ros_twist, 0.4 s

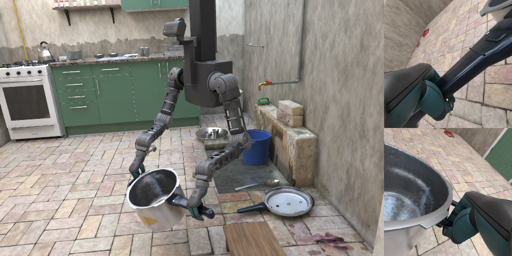R 526 65 383, -15 9 -98, 97 21 -13, 0, tips 15 41 123, 17 49 124, 6 45 63, -10 43 56. L 462 526 368, -8 22 -97, -98 -21 4, 0, tips 15 -39 120, 21 -46 124, 5 -42 120, -12 -47 122. Base. Camera 1064 1418 1164, -53 -79 -32, -82 57 -6

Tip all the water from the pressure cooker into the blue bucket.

right_twist: {linear: {x: 0.000, y: 0.000, z: 0.000}, angular: {x: 0.00, y: 0.00, z: 0.00}}
right_gripper: {position: 0.000}
right_thumb: {thumb_x: 0.000, thumb_y: 0.000, thumb_z: 0.000}
right_index: {index_x: 0.000, index_y: 0.000, index_z: 0.000}
right_middle: {middle_x: 0.000, middle_y: 0.000, middle_z: 0.000}
right_ring: {ring_x: 0.000, ring_y: 0.000, ring_z: 0.000}
left_twist: {linear: {x: 0.000, y: 0.000, z: 0.000}, angular: {x: 0.00, y: 0.00, z: 0.00}}
left_gripper: {position: 0.000}
left_thumb: {thumb_x: 0.000, thumb_y: 0.000, thumb_z: 0.000}
left_index: {index_x: 0.000, index_y: 0.000, index_z: 0.000}
left_middle: {middle_x: 0.000, middle_y: 0.000, middle_z: 0.000}
left_ring: {ring_x: 0.000, ring_y: 0.000, ring_z: 0.000}
cmd_vel: {linear: {x: 0.000, y: -0.003}, angular: {z: -0.645}}
